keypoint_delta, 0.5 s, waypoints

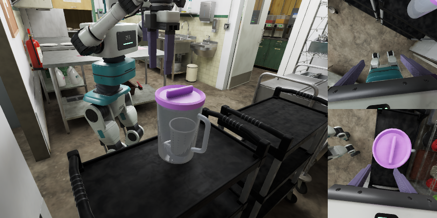R -9 152 588, 1 100 0, 56 0 -83, 80. L -66 101 1017, 0 100 0, -36 0 -93, 128. Camera 1327, 1 47 88, 100 -3 0

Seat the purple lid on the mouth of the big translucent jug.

R488498499499499500499500500 L500500500
